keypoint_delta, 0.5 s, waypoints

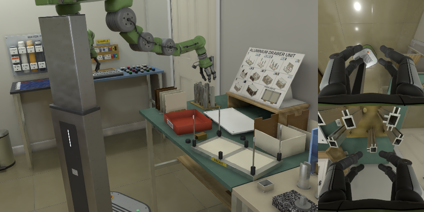R 309 447 1934, 28 95 11, -38 0 93, 36, tips 18 -26 147, 18 26 147, -18 26 147, -18 -26 147. L -510 382 2139, 0 100 0, 93 0 35, 40, tips 18 28 147, 18 -28 147, -18 -28 147, -18 27 146. Base. Camera 621, -2 30 95, 100 6 0

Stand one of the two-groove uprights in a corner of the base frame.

R501527505501500495500500504t500500500i500500500m500500500r500500500 L500500500496500498504500501t500500500i500500500m500500500r500500500 B500500500
